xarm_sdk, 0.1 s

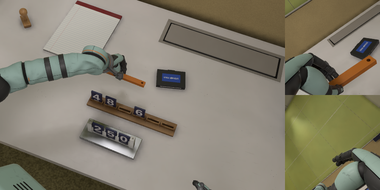R 427 -158 353, -14 98 16, 95 9 29, 81, tips 13 -10 103, 18 89 104, 3 90 105. L 699 290 125, 10 -23 -97, -92 -38 0, 14, tips 12 -27 104, 18 -53 106, 4 -54 105. Camera 141 -196 1168, 44 31 -84, 67 -74 8
right.set_servo_cartesian([426.9, -158.2, 352.8, 60.3, -70.8, -143.5])
right.set_gripper_position(850)
right.move_thumb(12.6, -10.3, 103.3)
right.move_index(17.8, 89.0, 104.3)
right.move_middle(3.4, 89.6, 105.3)
left.set_servo_cartesian([699.4, 289.9, 124.9, -179.8, -14.8, -67.5])
left.set_gripper_position(144)
left.move_thumb(12.3, -27.0, 104.2)
left.move_index(17.5, -52.7, 105.6)
left.move_middle(3.8, -53.7, 104.6)

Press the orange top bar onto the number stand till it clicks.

right.set_servo_cartesian([426.8, -158.4, 352.7, 60.4, -70.9, -143.5])
left.set_servo_cartesian([669.5, 270.1, 140.2, -180.2, -14.7, -67.6])
left.set_gripper_position(3)
left.move_thumb(13.5, -37.9, 100.8)
left.move_index(16.8, -44.9, 102.8)
left.move_middle(3.8, -51.0, 103.6)
